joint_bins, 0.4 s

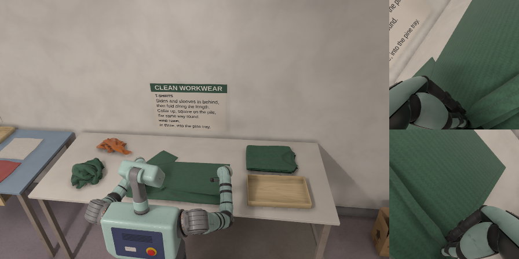R joints 42 27 0 79 70 -125 51, 551 -312 39, -41 0 -91, 91 0 -41, 0, tips 13 33 106, 18 44 106, 5 45 106. L joints 53 21 -14 68 57 -88 23, 646 174 49, -7 4 -100, -92 38 8, 0, tips 12 -32 106, 18 -42 106, 3 -42 105. Torso joints 239. Base. Camera -817 -444 1449, 82 17 -55, 16 -98 -6

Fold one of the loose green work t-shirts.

127 128 128 130 129 126 130 0 128 128 128 128 128 128 128 128 128 126 128 128 131 128 126 129 0 128 128 128 128 128 128 128 128 128 128 130 128 128
